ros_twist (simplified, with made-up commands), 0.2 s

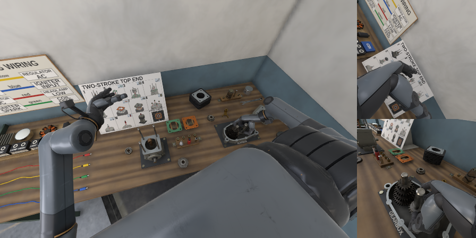R 267 -541 32, -27 36 -89, 95 25 -19, 18, tips 17 23 108, 26 68 110, 6 45 64, -14 43 56. L 549 -1 356, 37 -92 -10, -83 -38 40, 96, tips 17 13 122, 29 -106 123, 6 -107 125, -18 -107 121. Base. Camera 112 -34 738, 48 -27 -83, -48 -88 0

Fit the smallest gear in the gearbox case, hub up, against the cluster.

right_twist: {linear: {x: 0.000, y: 0.000, z: 0.000}, angular: {x: 0.00, y: 0.00, z: 0.00}}
right_gripper: {position: 0.021}
right_thumb: {thumb_x: 0.000, thumb_y: 0.000, thumb_z: 0.000}
right_index: {index_x: 0.005, index_y: 0.014, index_z: 0.000}
right_middle: {middle_x: 0.000, middle_y: -0.005, middle_z: 0.035}
right_ring: {ring_x: -0.001, ring_y: -0.001, ring_z: 0.022}
left_twist: {linear: {x: 0.000, y: 0.000, z: 0.000}, angular: {x: 0.00, y: 0.00, z: 0.00}}
left_gripper: {position: 0.096}
left_thumb: {thumb_x: 0.000, thumb_y: 0.000, thumb_z: 0.000}
left_index: {index_x: 0.000, index_y: 0.000, index_z: 0.000}
left_middle: {middle_x: 0.000, middle_y: 0.000, middle_z: 0.000}
left_ring: {ring_x: 0.000, ring_y: 0.000, ring_z: 0.000}
cmd_vel: {linear: {x: 0.000, y: 0.000}, angular: {z: 0.00}}
